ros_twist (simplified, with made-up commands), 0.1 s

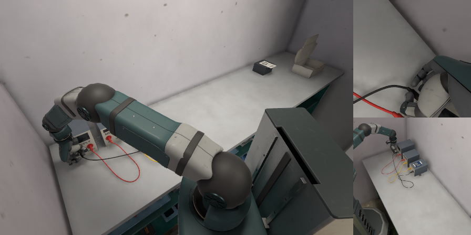R 588 -341 47, -45 -38 -81, 67 45 -59, 6, tips 18 32 107, 18 62 108, 7 43 73. Base. Camera 189 206 758, -4 -75 -66, -100 5 1

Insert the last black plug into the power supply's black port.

twist: {linear: {x: 0.000, y: 0.000, z: 0.000}, angular: {x: 0.00, y: 0.00, z: 0.00}}
gripper: {position: 0.001}
thumb: {thumb_x: 0.002, thumb_y: 0.015, thumb_z: -0.001}
index: {index_x: 0.005, index_y: -0.023, index_z: 0.001}
middle: {middle_x: -0.010, middle_y: 0.000, middle_z: 0.012}
cmd_vel: {linear: {x: 0.000, y: 0.000}, angular: {z: 0.00}}
